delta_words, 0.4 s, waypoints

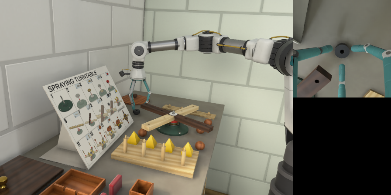R -31 424 1177, 0 100 0, 46 0 89, 48, tips 0 -31 199, 26 15 200, -26 15 200. Base. Camera 1270, 2 30 95, 100 -5 0

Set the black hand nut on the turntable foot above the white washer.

R right 1 down 26 tipaway 0 close 1t500500500i500500500m500500500 B500500500
